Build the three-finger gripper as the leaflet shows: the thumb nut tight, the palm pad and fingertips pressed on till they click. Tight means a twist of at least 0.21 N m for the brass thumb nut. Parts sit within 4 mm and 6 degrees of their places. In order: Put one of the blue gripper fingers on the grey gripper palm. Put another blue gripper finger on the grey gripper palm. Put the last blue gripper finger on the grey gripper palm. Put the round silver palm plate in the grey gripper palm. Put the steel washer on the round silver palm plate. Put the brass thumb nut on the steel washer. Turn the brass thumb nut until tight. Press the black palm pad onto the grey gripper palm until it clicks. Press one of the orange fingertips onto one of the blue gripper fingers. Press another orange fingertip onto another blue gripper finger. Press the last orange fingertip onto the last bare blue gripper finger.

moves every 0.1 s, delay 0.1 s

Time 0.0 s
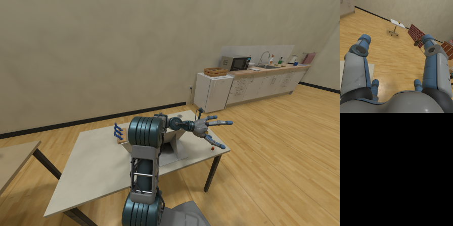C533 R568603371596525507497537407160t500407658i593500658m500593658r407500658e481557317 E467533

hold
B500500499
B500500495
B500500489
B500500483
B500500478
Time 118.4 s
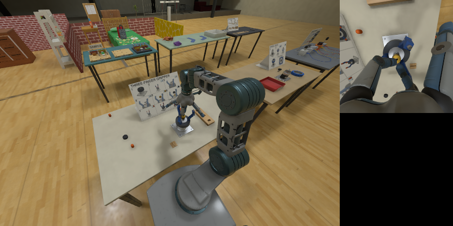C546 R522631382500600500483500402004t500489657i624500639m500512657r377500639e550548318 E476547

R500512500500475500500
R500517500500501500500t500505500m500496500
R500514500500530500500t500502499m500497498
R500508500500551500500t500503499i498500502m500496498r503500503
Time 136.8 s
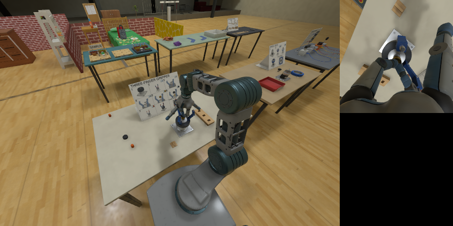C546 R522637382500600500483500599000t500493658i621500641m500509658r380500641e549548319 E476547

R499505500500562501500
R499505501500562500500
R499505501500562500500
R499505501500562501500
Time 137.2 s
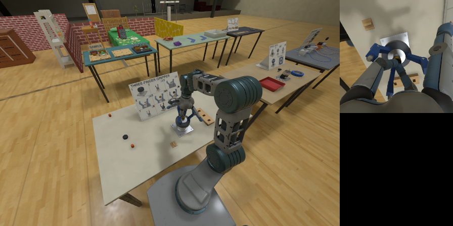C546 R522637382500600500566500575000t500494658i621500641m500509658r380500641e548547319 E476547

R499505501500562501500e501502501
R499505501500562500500
R500505501500562500500
R500505501500562500500
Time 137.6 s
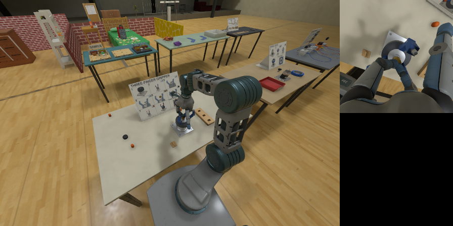C546 R522637382500600500600500496000t500494658i621500641m500509658r380500641e548547319 E476547

R500505500500558500500
R500505500500537500500
R500505500500515500500
hold
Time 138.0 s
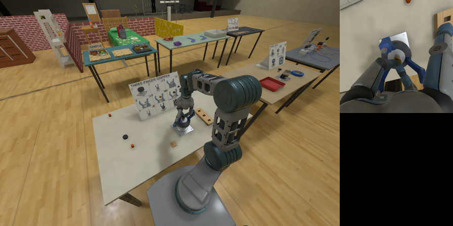C546 R522637382500600501583500444000t500494658i621500641m500509658r380500641e548546319 E476547

hold
R500499500500476500500
R500494500499451500500
R500494501500440500500
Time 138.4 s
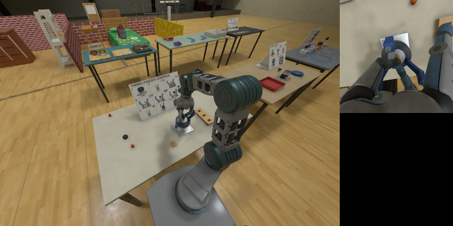C546 R522636381500600500597500475000t500493658i621500641m500509658r380500641e548546318 E476547

R500497500500439500500
R500500500500439500500
R500500500500439500500e504503501
R500500500500439500500
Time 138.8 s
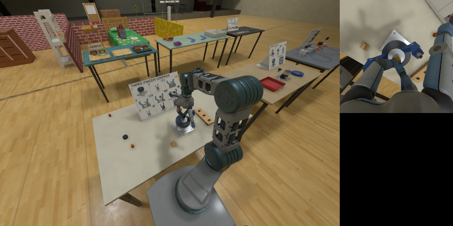C547 R522635382500600500580500560000t500493658i621500641m500509658r380500641e549547318 E476547

R500500500500439500500
R499500500500439500500
R500500500500440500500
R501500500500440500500
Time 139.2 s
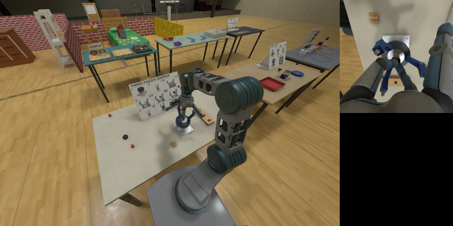C546 R522635382499600500503500600000t500493658i621500641m500509658r380500641e549547318 E476547

R500500500500439499500
R499500500500439499500
R499500500500439500500
R500500500500440500500
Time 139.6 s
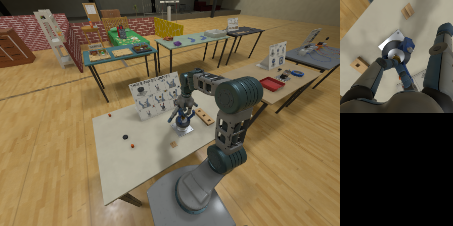C546 R522635382500600500424500565000t500493658i621500641m500509658r380500641e549547319 E476547

R501500500500440500500
R500500500500439500500
R500500500500439499500e502505499
R500500500501439499500
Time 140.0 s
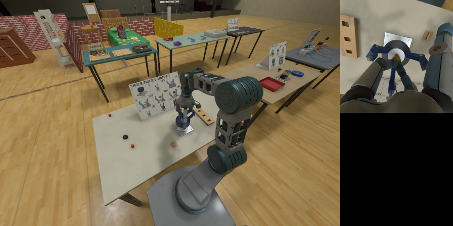C547 R522635382500600499402500482000t500493658i621500641m500509658r380500641e550548319 E476547

R500500499500440500500
R499501500500440500500
R499501501500439500500
R500503500500439500500
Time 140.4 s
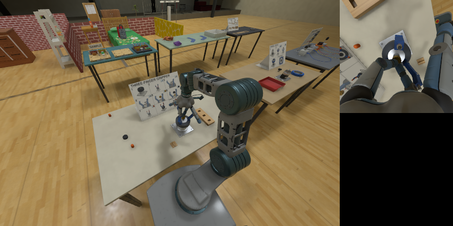C546 R522635382500600500452500412000t500493658i621500641m500509658r380500641e550548319 E476547

R500507500500447500500
R500508500500489500500
R501505499501534500500
R501505500500557500500
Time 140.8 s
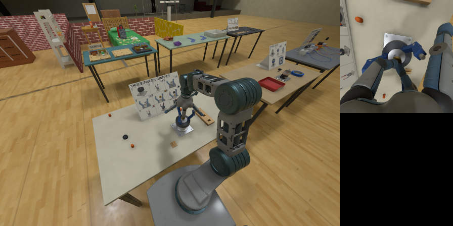C546 R522637382500600501472501404000t500494658i621500641m500509658r380500641e549548319 E476547

R500505500499562500500
R500505499499563500500
R500505499500563500500e500502501
R500505499499562500500e500503503
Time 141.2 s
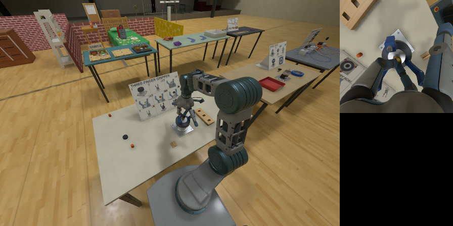C546 R522637382500600501407500462000t500494658i621500641m500509658r380500641e549548319 E476547

R499505499499562500500e499502503
R499505499499562500500e499501502
R499505499500562500500
R499505500499562500500
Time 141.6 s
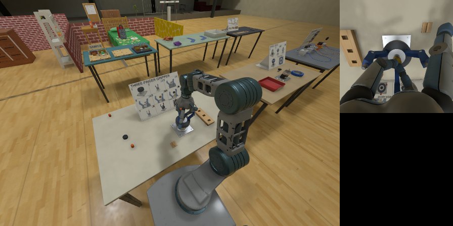C546 R522637382500600500413500549000t500493658i621500641m500509658r380500641e549548319 E476547

R499505500499562501500
R499505500500561501500
R498505500500561500500
R498505500500562500500
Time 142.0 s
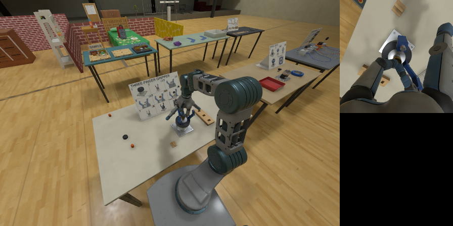C546 R522637382500600500482500598000t500493658i621500641m500509658r380500641e548547320 E476547

R498505501500562500500
R499505501500562501500e501502502
R499505501500562501500e502502501
R499505500500562500500
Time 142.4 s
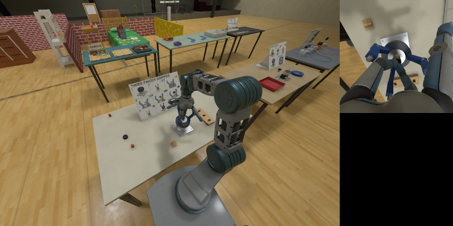C546 R522637382500600500566500575000t500494658i621500641m500509658r380500641e549547320 E476547

R499505501500562500500
R499505501500562500500
R500505500500562500500
R500505499500562500500
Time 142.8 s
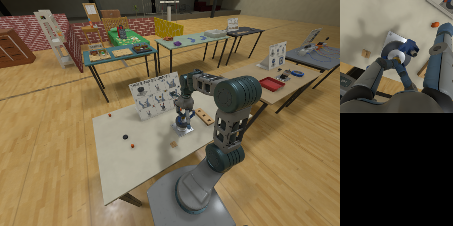C546 R522637382500600500600500496000t500494658i621500641m500509658r380500641e548547319 E476547

R501505499500558501500
R501505499500538501500
hold
hold
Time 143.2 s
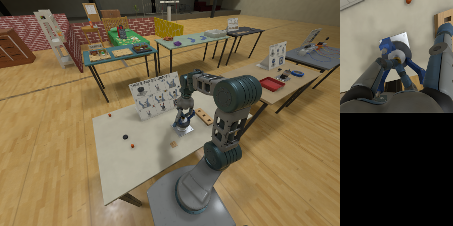C546 R522637382500600501583501445000t500494658i621500641m500509657r380500641e548546319 E476547

hold
R500500500499480499500t500506497m500489495
R500495500499458499500t500513491i498500502m500479487r502500502e504503500
R500495500500449500500t500521486i495500504m500469478r505500504
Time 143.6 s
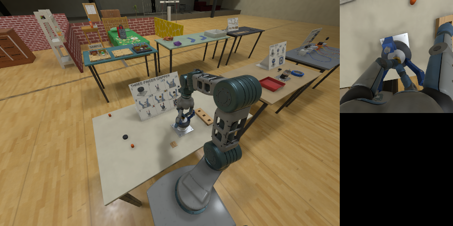C547 R522636382500600500596500471000t500494657i620500641m500508658r380500642e548547319 E476547

R501497498500448501500t500521485i493500506m500468476r507500506
R499499500500447500500i493500505r507500505
R499500501500447500500i493500505r507500505
R500500500500448500500i494500504r506500504
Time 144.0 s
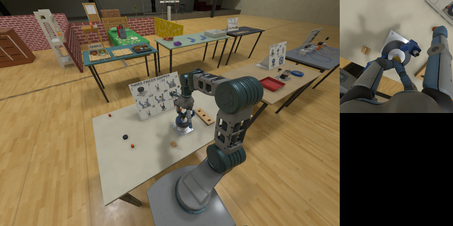C546 R522636382500600500589500546000t500495656i612500648m500507657r388500648e549547319 E476547

R501500500500448500500i493500505r507500504
R500500500500448500500i493500504r506500504
R500500500500448500500i496500503r506500503
R500500500500448500500i499500500r505500503
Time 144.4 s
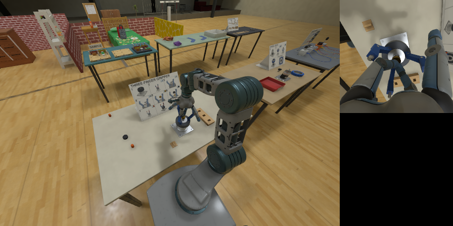C546 R522636382499600500532500595000t500495656i605500653m500507657r395500652e549547319 E476547

R500500500500448500500i499500501
R500500500500448500500i502500499r504500502
R500501500499451501500t500520487i503500498m500469477r502500501
R501501501495469511500t500513491i506500496m500478484r496500497
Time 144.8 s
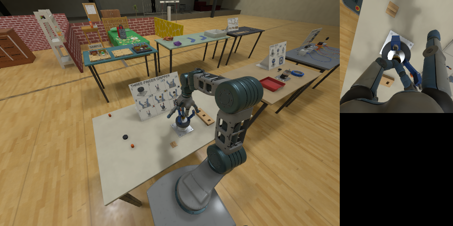C546 R522636382499600499459500591000t500495657i606500652m500507657r400500655e549547319 E476547

R503501503489488521500t500502497i513500490m500491494r486500491
R506501504485499526500t500486501i510500492m500511500r485500491
R505502503484501528500t500481502m500521500r486500490
R504503502486501524500t500485501i507500494m500525501r487500490
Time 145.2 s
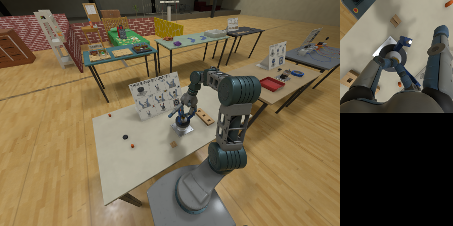C546 R523636382468593481449500586010t500483657i617500644m500513656r385500646e557552333 E476547

R502503501491501514500t500489500i507500494m500523500
R500505499m500508500
R499509498m500499501
R499512500
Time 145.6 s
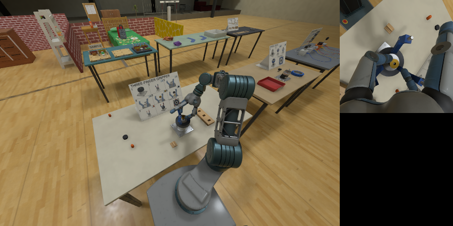C546 R523638382456586474450500586039t500473657i624500638m500531657r376500639e560556341 E476547

R500511500m500496501
R500507500500500500500t500505500m500495500
Rm500494500
Rm500495500
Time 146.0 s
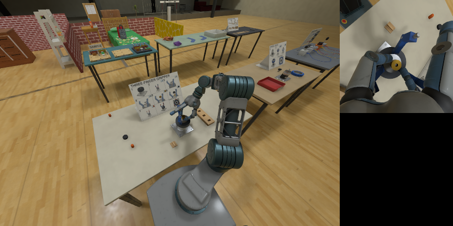C546 R523641382456586474450500586030t500476657i624500638m500525658r376500638e560557341 E476547

R500500500t500505500m500495500
Rt500500501m500495500
Rt500499500m500495500
Rt500504498m500494497
